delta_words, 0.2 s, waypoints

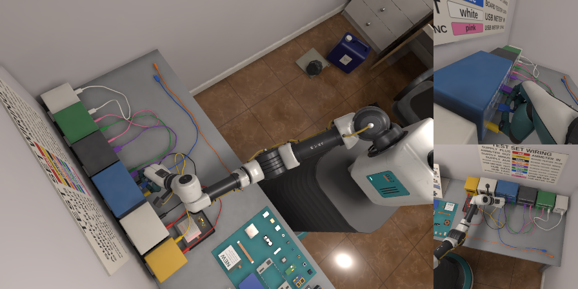R -75 1035 159, -37 90 -21, -62 -7 78, 4, tips 16 33 106, 18 60 108, 6 45 63, -10 43 56, -22 42 51. Base. Camera 1118, 18 94 30, 98 -18 0

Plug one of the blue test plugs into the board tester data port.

R right 3 up 1 away 3 cw 2 close 4t504517490i504482488m500499500r499500499l500500500 B500500500
